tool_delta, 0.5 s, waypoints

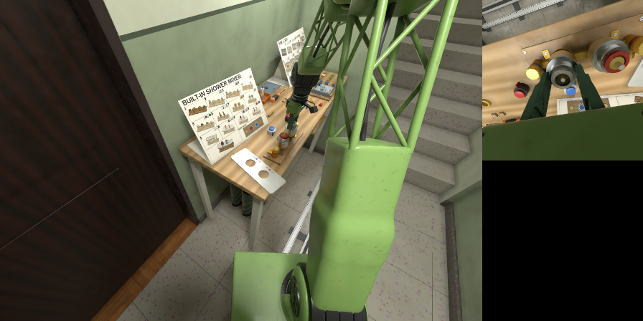R 242 547 696, 0 100 0, -57 0 -82, 43. Camera 641, 0 75 66, 100 0 0

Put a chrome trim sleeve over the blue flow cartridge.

R500500512500500500490
